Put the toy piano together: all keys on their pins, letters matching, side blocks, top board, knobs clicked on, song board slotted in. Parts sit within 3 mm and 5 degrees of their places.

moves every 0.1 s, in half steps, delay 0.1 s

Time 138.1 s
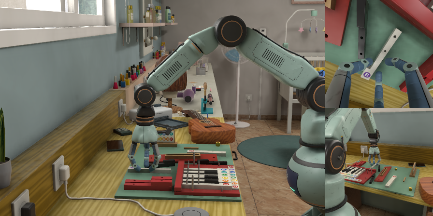C511 R484619608500600500490500401034t500475647i521512646m478512647e554504612

R500508500
hold
hold
hold
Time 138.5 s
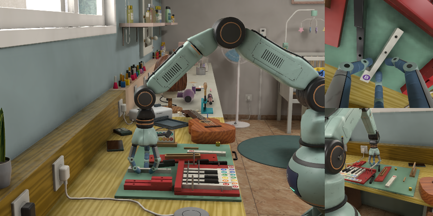C511 R484621608500600500489500401034t500475647i521512646m478512647e553505612

Rt500508500i494496500m507496499
hold
Rm506497500
hold
Rt500503499i497498500m503498500
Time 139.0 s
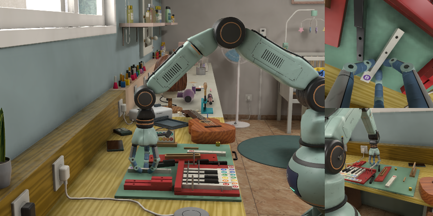C511 R484621608500600500489500401022t500482647i517510647m484510647e553505612

Ri496498500m503497500
Rt500504499i495497500m503497499
Rt500505498i496497499m502496498
Rt500506497
